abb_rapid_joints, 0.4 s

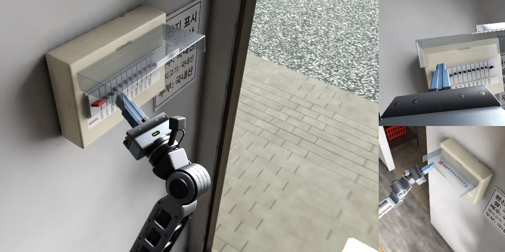R joints -10 86 25 108 -8 -76 151, 893 -142 1614, 92 -19 35, -20 -98 1, 0. Torso joints 328. Camera 428 329 2133, 40 -63 -66, -82 -57 6
MoveAbsJ [-10.3,85.9,25.3,107.5,-8.1,-75.6,150.9], vmax, fine, tool0;
g_MoveTo 0.0;
Set_torso [327.9];

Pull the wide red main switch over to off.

MoveAbsJ [-11.8,87.6,25.5,101.1,-10.7,-70.8,151.4], vmax, fine, tool0;
Set_torso [317.7];
